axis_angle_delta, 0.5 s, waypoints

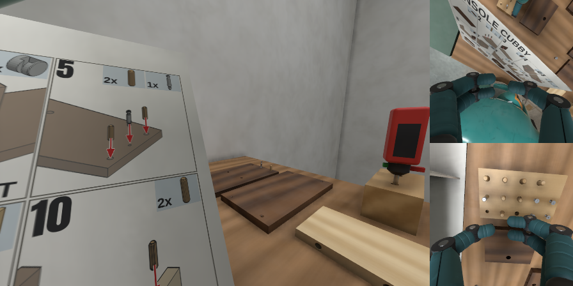R 487 152 72, -1 -1 -100, 99 14 -1, 17, tips 0 -18 130, 12 16 131, -12 16 131. L 275 108 350, 1 0 -100, 47 -88 0, 17, tips 0 18 130, 12 -16 130, -12 -16 130. Base. Camera 173 -52 197, 82 -56 -14, -57 -83 0

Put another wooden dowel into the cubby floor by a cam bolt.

right position: 0.0 0.0 -1.3; rotation: 0.35 -0.36 0.87 0.3; gripper: 1.7; thumb: 0.0 0.0 0.0; index: 0.0 0.0 0.0; middle: 0.0 0.0 0.0
left position: 0.0 0.0 0.0; gripper: 1.7; thumb: 0.0 0.0 0.0; index: 0.0 0.0 0.0; middle: 0.0 0.0 0.0
base: 0.0 0.0 0.0
